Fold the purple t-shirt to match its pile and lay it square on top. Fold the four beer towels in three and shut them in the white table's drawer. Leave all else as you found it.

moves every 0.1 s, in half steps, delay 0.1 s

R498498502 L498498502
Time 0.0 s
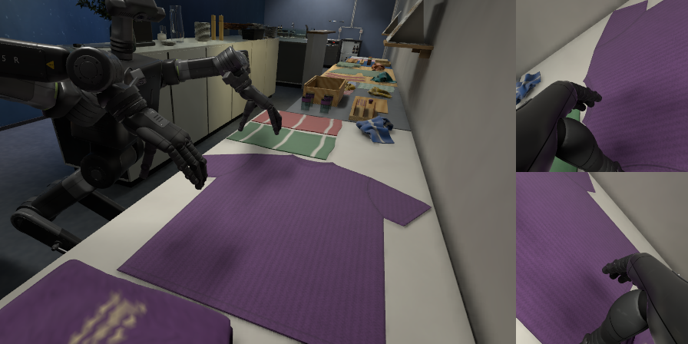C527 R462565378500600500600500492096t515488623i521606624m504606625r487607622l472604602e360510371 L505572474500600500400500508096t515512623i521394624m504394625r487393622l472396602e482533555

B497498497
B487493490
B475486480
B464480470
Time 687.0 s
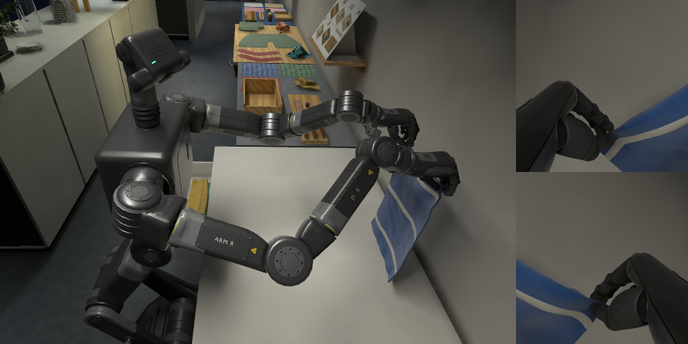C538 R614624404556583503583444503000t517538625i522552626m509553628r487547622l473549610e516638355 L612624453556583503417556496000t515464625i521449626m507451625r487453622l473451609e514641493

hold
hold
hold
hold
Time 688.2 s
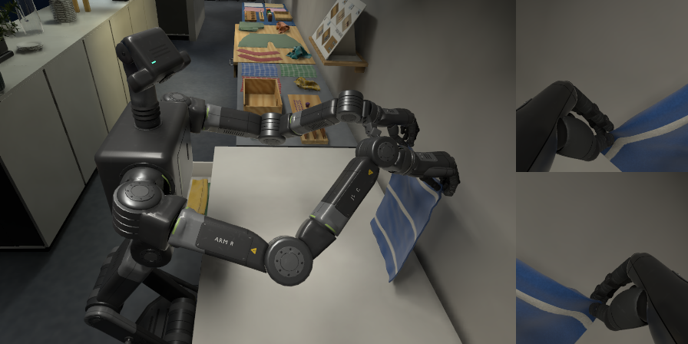C538 R614624404556583503583444503000t517538625i522552626m509553628r487547622l473549610e516638355 L612624453556583503417556496000t515464625i521449626m507451625r487453622l473451609e514641493

hold
hold
R504504502 L503502499
R510512502499500502500 L509510500499502502500
R512520503 L512518499
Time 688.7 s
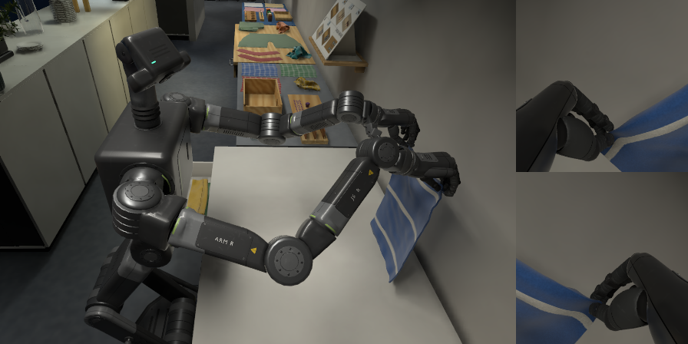C538 R615625404556583503583444503000t517538625i522552626m509553628r487547622l473549610e516638356 L613625453556583503417556496000t515464625i521449626m507451625r487453622l473451609e514641493

R510526502499500502500 L508524501499500502500
R497536503499500502500 L496534500499500502500
R479540502500500504500 L479540502500500504500
R464534501e490524478 L463534503
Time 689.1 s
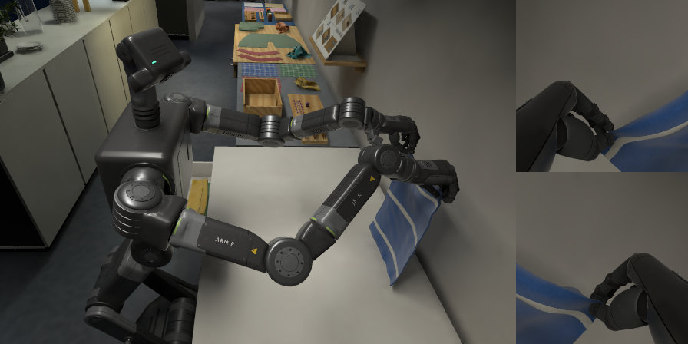C538 R616632404554584502584446504000t517538625i522552626m509552628r487547622l473549610e516640357 L614631453554584502416554496000t515464625i521449626m507451625r487453622l473451609e513643493

R455524502499500502500 L455524502501500503500e488530523
R449518501498500504500 L449518501e487528525
R445514501500500504500 L446514502500500504500e488524523
R445514501500500504500 L445516501
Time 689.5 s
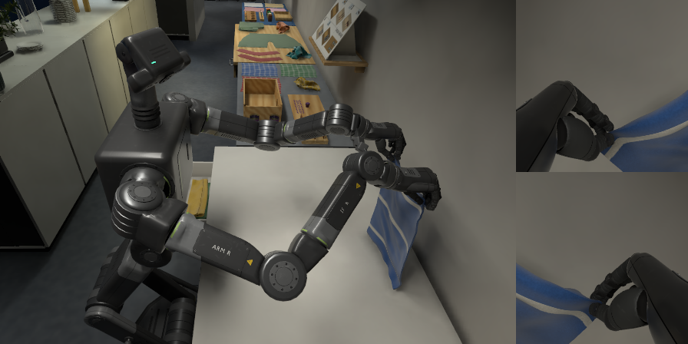C538 R607637404552585502585448504000t517538625i522552626m509552628r487547622l473549610e514645352 L605637453552585502415552497000t515464625i521449626m507451625r487453622l473451609e510650497

R446514502500500504500 L446514502499500506500
R449514501500500504500 L447514500
R450516499499500506500 L449516501499500506500
R452520500499500506500 L452520500
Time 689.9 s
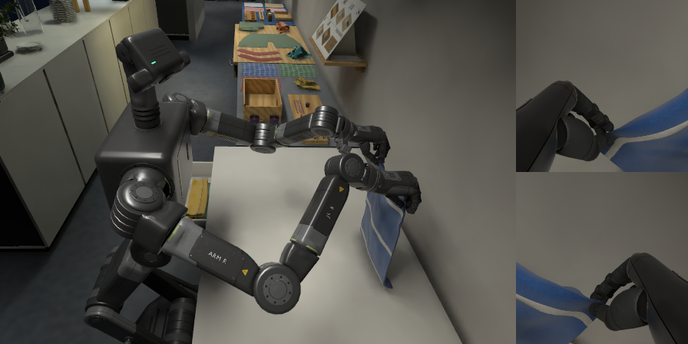C538 R596641405549587502587451504000t517538625i522552626m509552628r487547622l473549610e511650347 L594640453549587502413549496000t515464625i521449626m507451625r487453622l473451609e508655501

R454524499 L455524502499500506500
R455528502500500504500 L457528503
R458532501499500506500 L458532501500500504500
R460534502499500506500 L459536499499500506500
